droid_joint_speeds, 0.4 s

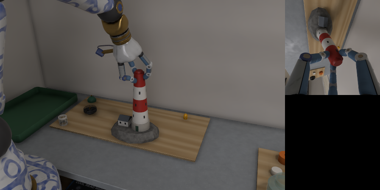R joints 85 12 71 110 -19 44 15, 499 -177 238, 38 -14 -92, 85 -34 40, 30, tips 0 -16 143, 22 15 145, -21 14 146. Torso joints 477. Base. Camera -252 -513 571, 83 35 -44, 38 -92 -2

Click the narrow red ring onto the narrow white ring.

[0.05, -0.03, 0.04, -0.02, 0.06, 0.03, -0.05, 0.89, 0.000, 0.000, 0.000, 0.000, 0.000, 0.000, 0.000, 0.000, 0.000, 0.002, 0.000, 0.000, 0.000]
